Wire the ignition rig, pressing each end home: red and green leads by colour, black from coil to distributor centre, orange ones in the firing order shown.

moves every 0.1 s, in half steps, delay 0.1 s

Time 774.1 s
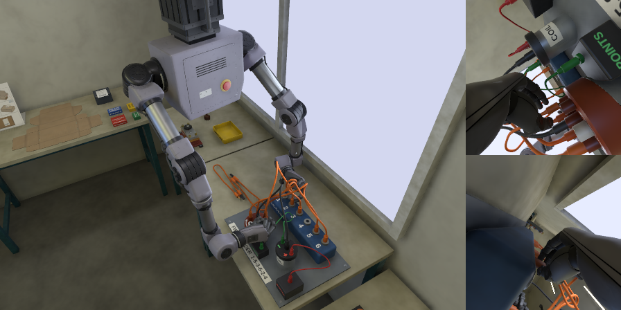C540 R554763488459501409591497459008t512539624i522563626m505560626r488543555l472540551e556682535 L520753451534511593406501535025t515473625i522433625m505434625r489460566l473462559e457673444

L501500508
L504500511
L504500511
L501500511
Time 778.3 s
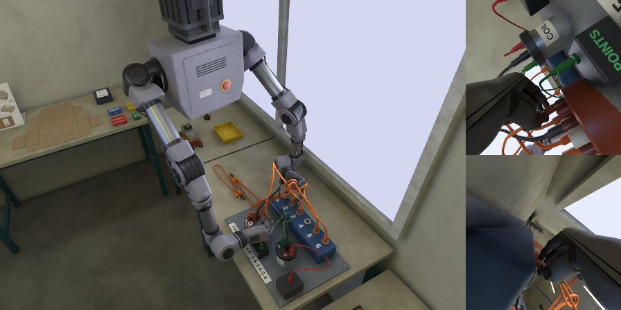C540 R554763487459501409591497459008t512539624i522563626m505560626r488543555l472540551e556683535 L522755452534510593406501534004t510463623i521443624m505446626r488457556l472460551e455678448

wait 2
R496508507503500503500t510545472i498474489m500475486 L492510506500500503500t512455473i498521490m500526483
R499502502500500500500t508537479i498479491m500480489r500499502l500499501 L495504506500500500500t511461480i499516493m500521487r500501501l500500501
R500502500t504514494i499492497m500493496r500498506l500499504 L495502506t508484494i500503498m500505495r500502506l500501504
Rt503493499i500503499m500505499r500499507l501497506 Lt506506501i501493501m500490499r500501507l501502508
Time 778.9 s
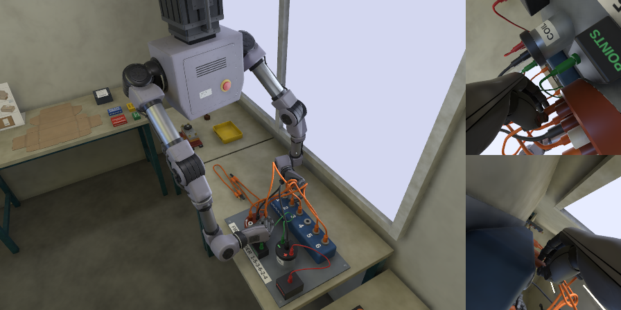C540 R554763487459501409591496459008t513538624i522563626m505560626r488543556l472540552e556683535 L522755452534510593406502534004t509463623i521443624m505446627r488457556l472460551e456677448

R502500507t502488500i501505500m500508500r500500507l501498506 L494502498t506511501i501491501m500488499r500503507l501502506
R506500518t502488500i501506500m500508500r500499505l500499504 L492502488t506513501i501492501m500489499r500501505l500501504
R512496529i500503501 L489496472t503508501m500495500r500501503
R516492537t500498500m500501500l500500501 L484492460502502501500t500501500i500501500m500501500
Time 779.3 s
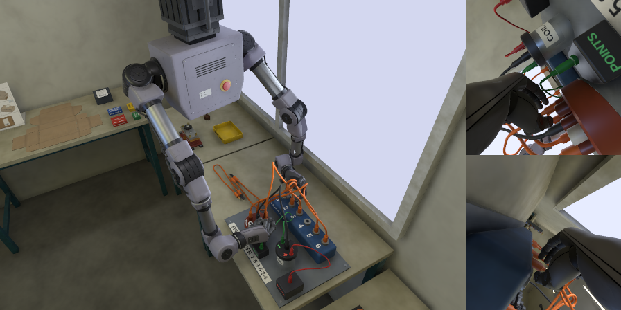C540 R555763490459501409591497459027t515526624i522568625m505568625r489541565l473538559e557682535 L520755451534510593406502534026t516474624i522433625m505433625r489460565l473462559e455678448

R507492535503500500500t500499500i500501500m500501500 L479494463507508504500t499497500
R492492528 L475500474513516506500
R478492523506502500500 L469506478519524508500
R472490523506504500500 L464510474521528510500
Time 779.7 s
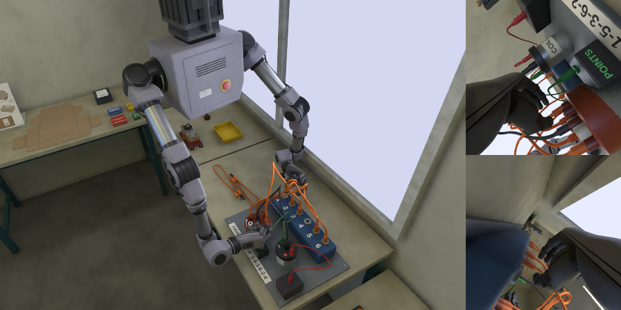C540 R555761496459502409591497459030t515524624i522569625m505569625r489540566l473537559e560681538 L516754444541505591409496541023t515472624i522434625m505435625r489460566l473462559e452678446

R469488524506504500500 L461514477522530511500
R466490524504506501500 L460516479522532514500
R465492523506508502500 L462518483521530515500
R465492523507508501500 L461522485520530517500
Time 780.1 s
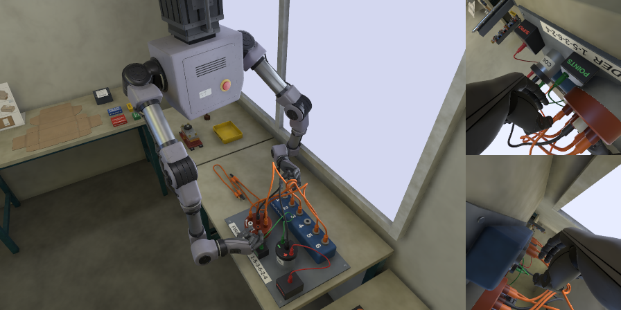C540 R548759501456506410590499456030t515524624i522569625m505569625r489540566l473537559e562678537 L509756439560496580421481558022t515472624i522434625m505435625r489460566l473462559e451675442

R465492525507508501500 L461528490518530518500
R465492525504510501500 L460530492518530518500
R465492525504510501500 L461530493517530520500
R464494524504510501500 L460532495517530520500
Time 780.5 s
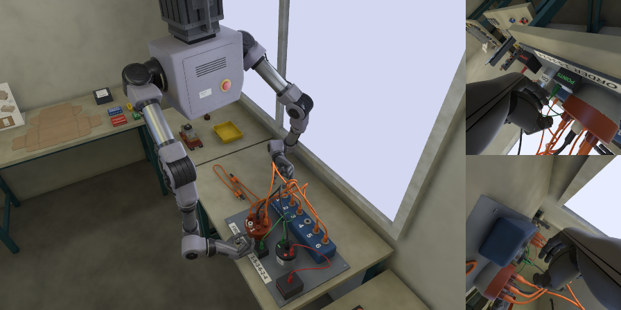C540 R542757505451510413587502451030t515524624i522569625m505569625r489540566l473537559e563677537 L503761436574495567436466569022t515472624i522434625m505435625r489460566l473462559e450673440

R464494524504510501500 L461532496516530521500
R462494526504512501500 L459534499517530523500
R461492527504512501500 L460532500517528523500
R462492526504512501500 L460534500516528521500
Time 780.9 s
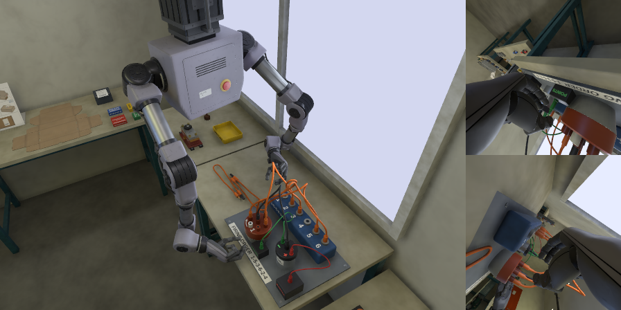C540 R533756511445512418583504445030t515524624i522569625m505569625r489540566l473537559e564677538 L494768434588501547461447575022t515472624i522434625m505435625r489460566l473462559e451672439

R462492526504510501500 L461532503515528523500
R464492527504510501500 L461532506515528523500
R461492527503512503500 L461532506515528523500
R461492527502512501500 L461532506515528523500
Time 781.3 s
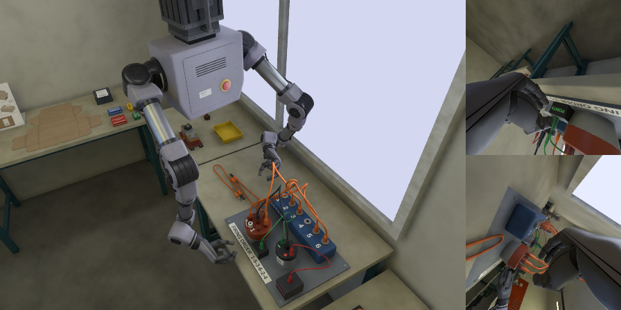C540 R525754517439515422579507439030t515524624i522569625m505569625r489540566l473537559e564677539 L486775434595511529485435574022t515472624i522434625m505435625r489460566l473462559e452672440

R460492529502512501500 L458532506515530526500
R460492529502510501500 L461530506513528525500
R461490530502510501500 L461528509513528525500
R461490530503512500500 L460528510515528523500
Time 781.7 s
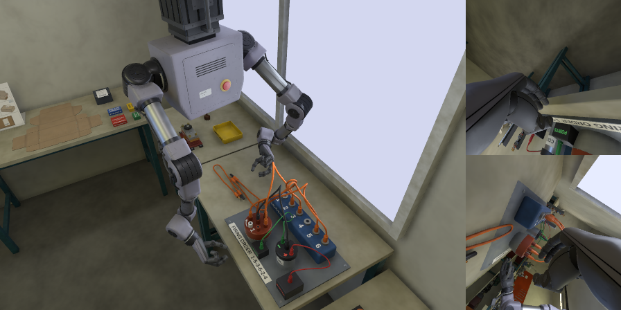C540 R516752523433515427574508433030t515524624i522569625m505569625r489540566l473537559e563678540 L477782435596526511512427567022t515472624i522434625m505435625r489460566l473462559e455671441

R461490530502512501500 L460526510515530523500
R460492529502510501500 L460526510515530523500
R458490530502510501500 L460526513513530525500
R458490530500510500500 L459524515515530523500
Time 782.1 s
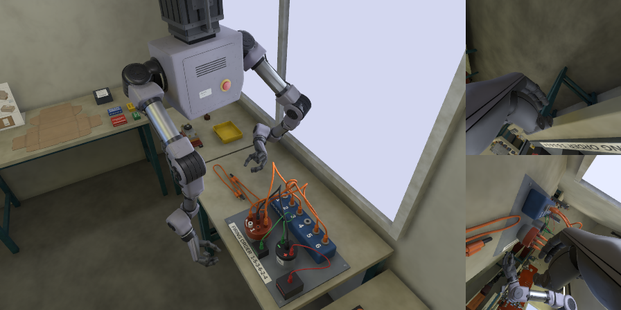C540 R508750529428516433569509428030t515524624i522569625m505569625r489540566l473537559e562680541 L468788436591541494537425555022t515472624i522434625m505435625r489460566l473462559e457671443

R459490533499510502500 L460522516515530523500
R459490533499510502500 L460520516515530523500
R460488531502510501500 L462518517514530520500
R459488533502510501500 L462518520516532521500
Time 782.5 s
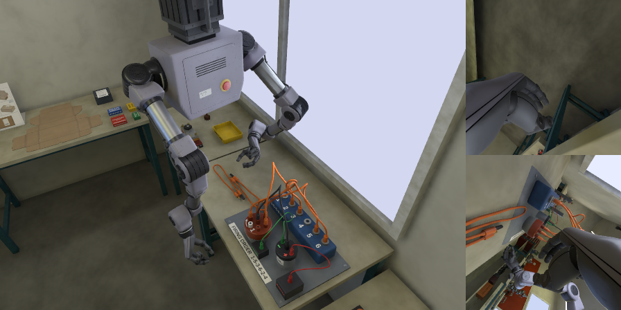C540 R499748536423515438563509423030t515524624i522569625m505569625r489540566l473537559e560683542 L460793439581556481559428537022t515472624i522434625m505435625r489460566l473462559e460671446

R459488533499510502500 L463516521516532519500
R459488533499510502500 L466514521517532517500
R457488532499510502500 L462512523517532517500
R457488532500510503500 L465510525517532517500
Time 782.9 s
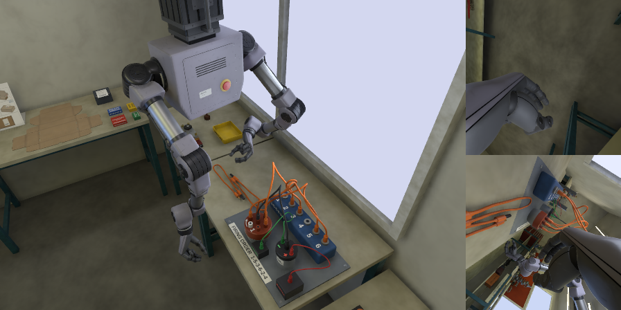C540 R491745543419515443558510419030t515524624i522569625m505569625r489540566l473537559e557685544 L451797443567568471573433513022t515472624i522434625m505435625r489460566l473462559e462671447

R456486533499510502500 L468510528517532514500
R456486536499510502500 L471508531518532513500
R455486538499510502500 L473506535519532511500
R455484538499510502500 L474504536519534511500
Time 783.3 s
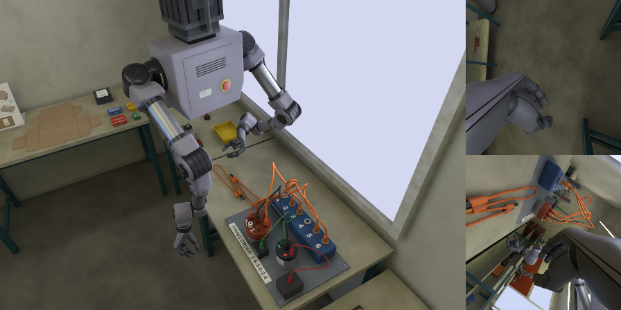C540 R481743550415513449552510415030t515524624i522569625m505569625r489540566l473537559e553689546 L444799449552578466580441488022t515472624i522434625m505435625r489460566l473462559e462671447

R452484538499510502500 L478502541521532510500
R448482539499510502500 L478500544523532510500
R444480544499510502500 L480498548526530507500
R442480546499512502500 L483496551529528506500
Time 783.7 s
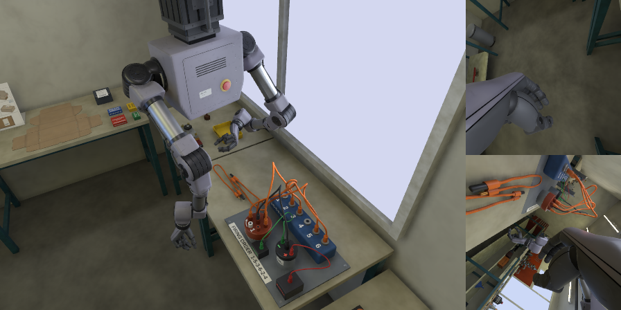C540 R471739558412512455546509412030t515524624i522569625m505569625r489540566l473537559e548693549 L439800457539586467578450461022t515472624i522434625m505435625r489460566l473462559e462671447

R440478549499512502500 L482492558530528505500
R439478550499514502500 L485490558530526505500
R436476553499514502500 L486488562531524503500
R436476553499514502500 L489486562531524503500
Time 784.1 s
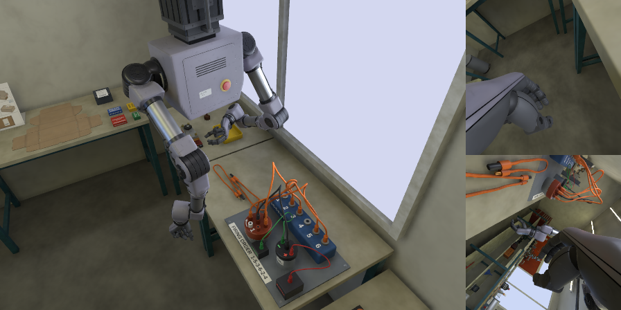C540 R459735568408511463538509408030t515524624i522569625m505569625r489540566l473537559e541698553 L435798469530593479569464438022t515472624i522434625m505435625r489460566l473462559e461671446

R436476550499512502500 L492482559531524503500
R437476552499514502500 L492480562531526503500
R440474549499514502500 L493478560530528505500
R445476545497512500500 L494478556527530505500
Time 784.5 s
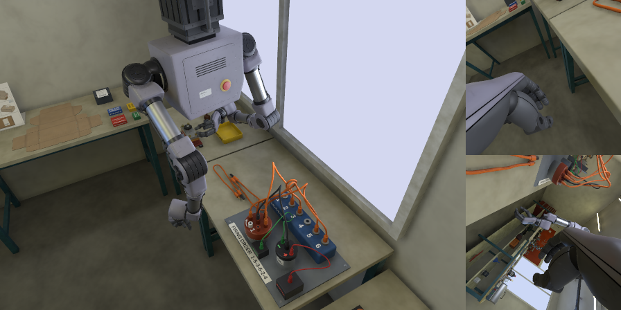C540 R445729579405510471530508405030t515524624i522569625m505569625r489540566l473537559e532702558 L433795482525597494557481420022t515472624i522434625m505435625r489460566l473462559e459672445

R447478544497512500500 L497478553525530505500
R448478542499510502500 L496478554522532505500
R453480539499510502500 L497478553520534507500
R457480537497510500500 L500478550519536506500
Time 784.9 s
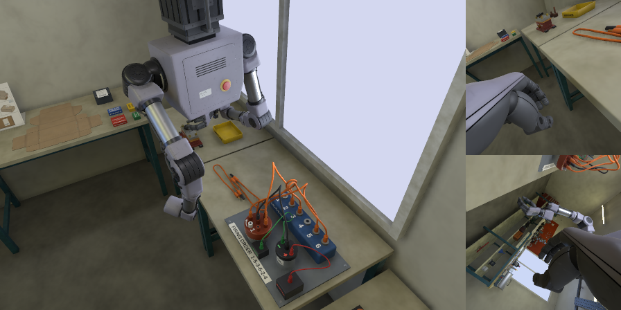C540 R434725588403509478523507403030t515524624i522569625m505569625r489540566l473537559e524705562 L432790494521598505538497407022t515472624i522434625m505435625r489460566l473462559e456673444

R457480534497510500500 L499478547516536506500
R457480534500510500500 L499480547515536507500
R460482534500510500500 L499480547515536507500
R461482533497508500500 L501480548515536507500
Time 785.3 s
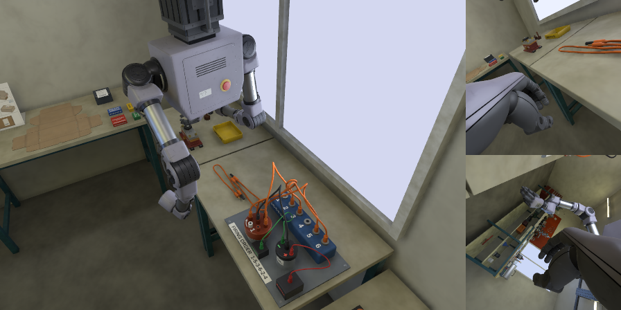C540 R425721596402509485516506401030t515524624i522569625m505569625r489540566l473537559e517706567 L432786504517598511513509401022t515472624i522434625m505435625r489460566l473462559e452675443

R460480531497508500500 L499478547513536506500
R459480533498508499500 L499478547512536508500
R463482531498508499500 L499478547512536508500
R461482533499510502500 L501478548511538509500
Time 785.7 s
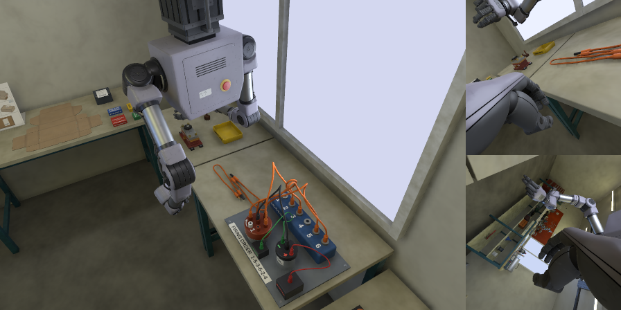C540 R417717602401509490510504401030t515524624i522569625m505569625r489540566l473537559e510706571 L432782514515598515486518402022t515472624i522434625m505435625r489460566l473462559e448678444

R461480533499510502500 L500478550509538508500
R461478533498508499500 L500476550508538509500
R463480531498508499500 L500476550508538509500
R461478533498510499500 L501476551508538509500
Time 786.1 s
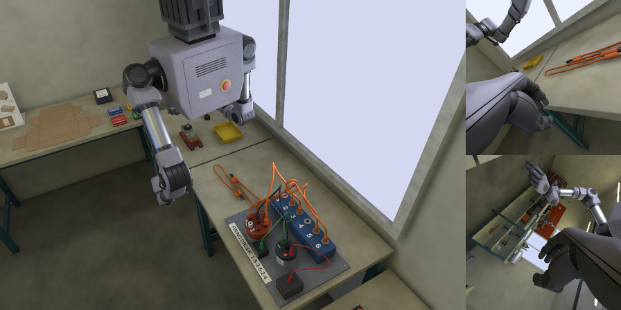C540 R409713609400509496504503400030t515524624i522569625m505569625r489540566l473537559e504706575 L432777524513598518460521411022t515472624i522434625m505435625r489460566l473462559e444682446

R461478533497510500500 L500476552507538511500
R460478534497508500500 L498474554505536512500
R460480534498508499500 L498472551504536511500
R461480530498510499500 L499474547501532511500
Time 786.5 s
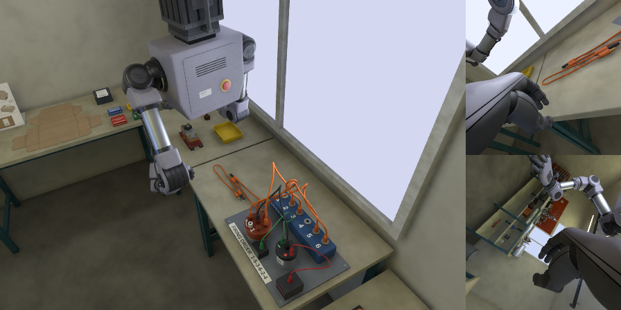C540 R401708616400509502498501400030t515524624i522569625m505569625r489540566l473537559e497705579 L432772535509598519436520426022t515472624i522434625m505435625r489460566l473462559e441687451

R476486519 L498484530501520508500
hold
L500498500
hold
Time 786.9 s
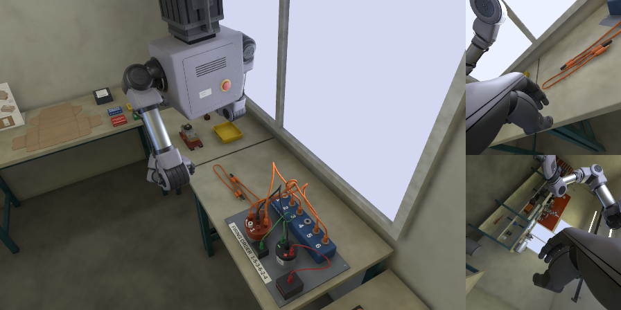C540 R397706620401510505495501400030t515524624i522569625m505569625r489540566l473537559e493705582 L432769540506598518426517434022t515472624i522434625m505435625r489460566l473462559e440691455

R499498502 L500498503500502500500
R489494509500502500500 L500492516500510503500
R479488519498504499500 L498484527499516507500
R473486522498506499500 L495482533498518509500
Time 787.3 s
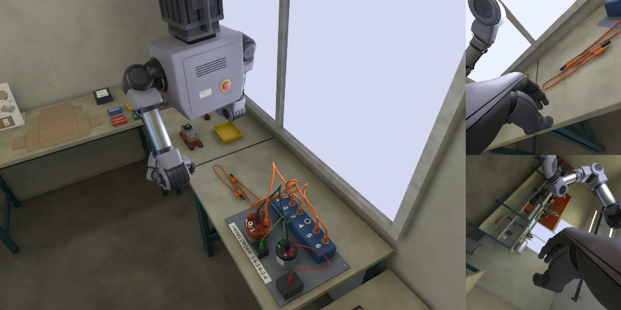C540 R396705621401510506494501400030t515524624i522569625m505569625r489540566l473537559e493704582 L432768541506598518423516438022t515472624i522434625m505435625r489460566l473462559e440691456

R480488517 L498486524496514507500
R489494507500504500500 L500492513499508504500
R497498503500502500500
hold
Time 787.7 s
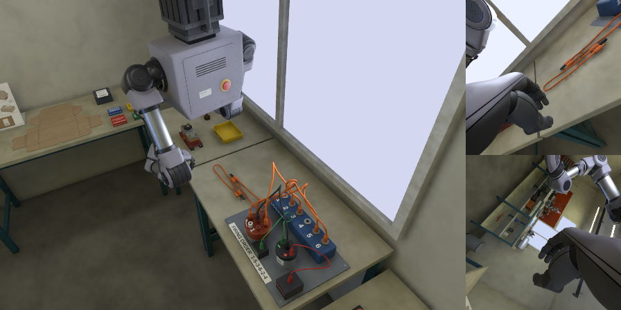C540 R392703624401510509491500400030t515524624i522569625m505569625r489540566l473537559e489703585 L431765546503599516418511444022t515472624i522434625m505435625r489460566l473462559e441694461

L500500500
hold
hold
L501498498
L503498497
